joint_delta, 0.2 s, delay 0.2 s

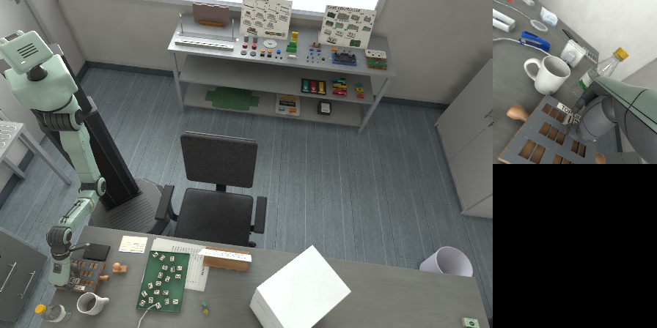R joints 34 10 112 -6 -87 8, 529 -302 70, -1 1 -100, 72 -69 -1, 15, tips 20 33 149, 20 79 150, 8 54 76, -13 52 67. Torso joints 578. Base. Camera 1165 103 1500, -43 35 -84, 57 82 5

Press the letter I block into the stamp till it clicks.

R501514510506428496499t500499500i500500500m500499510r500498511 B500500500
